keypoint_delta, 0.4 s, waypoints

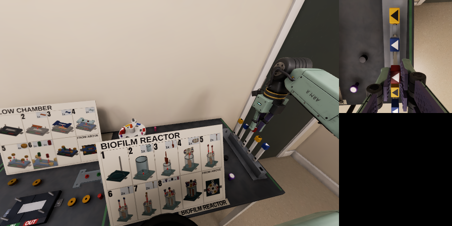R 382 352 377, 0 100 0, 99 0 13, 13. Base. Camera 543, 0 60 80, 100 0 0

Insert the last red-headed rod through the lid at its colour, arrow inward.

R477458500512499501486499498 B500500500
